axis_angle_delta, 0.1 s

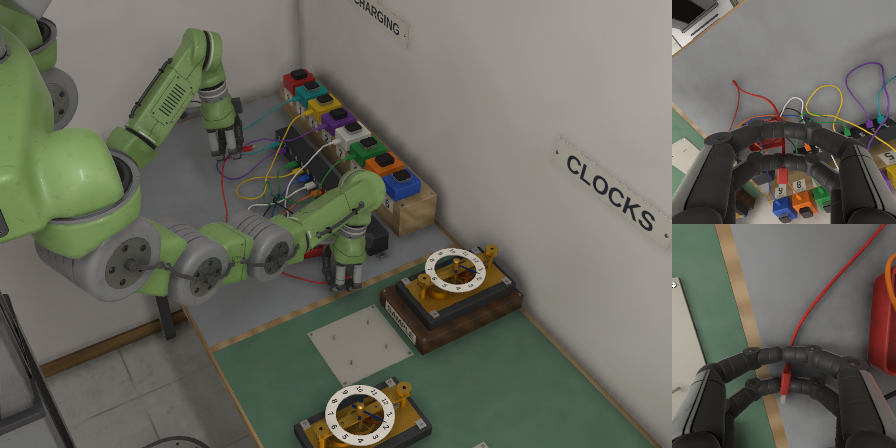R 546 33 806, -21 3 -98, 21 98 -1, 0, tips 18 -7 130, 18 5 130, -18 12 131, -18 -10 130. L 444 316 1006, 12 -7 -99, 49 87 0, 0, tips 19 4 131, 18 -4 131, -18 -7 130, -18 7 130. Base. Camera 24 -906 1966, 36 64 -68, 87 -49 -1

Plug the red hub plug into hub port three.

right position: 0.0 0.0 0.0; thumb: 0.0 0.2 -0.1; index: 0.0 -0.2 -0.1; middle: 0.0 -0.4 -0.1; ring: 0.0 0.3 -0.1
left position: 0.0 0.0 0.0; thumb: 0.0 -2.3 -2.1; index: 0.0 3.5 -3.6; middle: 0.0 3.2 -3.1; ring: 0.0 -3.1 -3.0
base: 0.0 0.0 0.0
